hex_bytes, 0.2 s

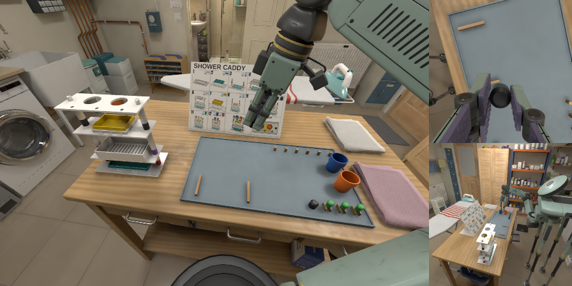R 99 225 337, -22 97 9, 39 0 92, 20. Base. Head 8 42. Camera 492, 0 68 74, 100 0 0

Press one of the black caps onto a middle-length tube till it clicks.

A3F78180E8017ED7E4E8D800800800800800
